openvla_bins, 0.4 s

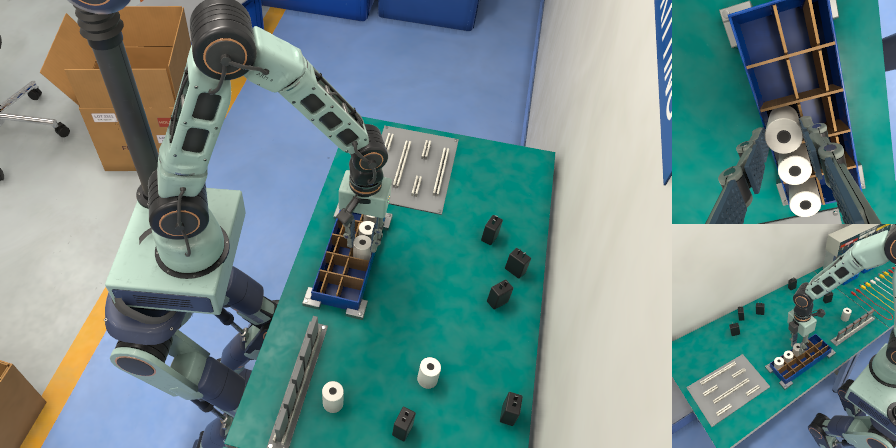R 58 34 1399, 0 62 79, -97 -20 16, 38. Base. Camera 2000, 0 -62 -79

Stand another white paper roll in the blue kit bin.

128 133 134 128 128 128 0 128 128 128
